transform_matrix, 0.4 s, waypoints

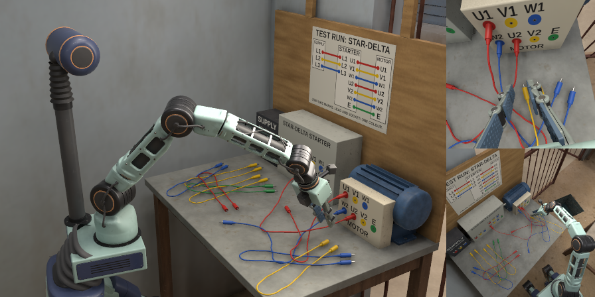R 647 -217 98, 46 20 -86, 38 -92 -1, 29. Base. Camera -121 -1508 949, 29 87 -38, 95 -32 -1
matrix: 0.799 0.382 0.464 0.647 0.327 -0.924 0.198 -0.217 0.504 -0.007 -0.864 0.098; gripper: 0.029
base: 0.000 0.000 0.000

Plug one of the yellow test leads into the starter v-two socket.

matrix: 0.788 0.410 0.458 0.642 0.351 -0.912 0.212 -0.222 0.505 -0.006 -0.863 0.065
